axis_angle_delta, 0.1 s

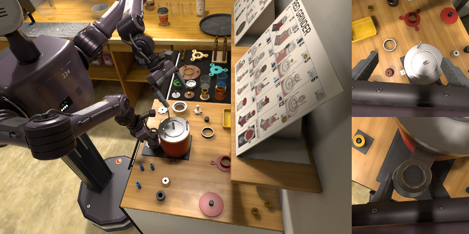R 390 100 54, 26 26 -93, 70 -71 0, 55. L 489 182 280, 57 -12 -81, -21 -98 0, 110. Base. Camera 777 -353 856, -32 57 -76, 91 41 -7

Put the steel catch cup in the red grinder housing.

right position: 0.0 0.0 -0.1; rotation: 0.98 -0.08 0.18 0.1; gripper: 7.0
left position: 0.0 0.0 0.0; rotation: 0.75 0.66 -0.05 0.1
base: 0.0 0.0 0.0
